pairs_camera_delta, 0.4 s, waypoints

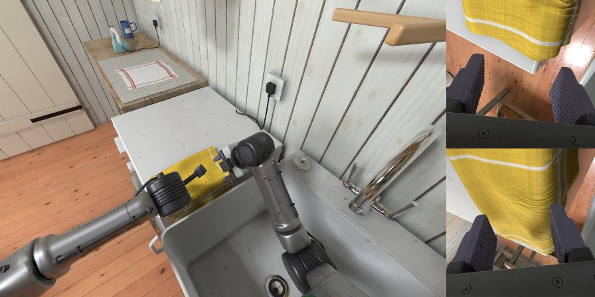R 4 61 656, -46 35 82, 48 87 -10, 58. L -158 139 579, -27 26 93, 47 87 -11, 70. Base. Head -25 45. Camera 1435, 0 -70 -71

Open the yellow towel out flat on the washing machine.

R: position x=-4 y=-4 z=-1 rotation rx=+0.8 ry=+0.8 rz=+0.0 grip=+13 | L: position x=-1 y=-5 z=+0 rotation rx=+0.3 ry=-0.3 rz=-0.1 | base forward=+0 left=+0 turn_left=+0.0 | head pan=+0.1 tilt=-0.1
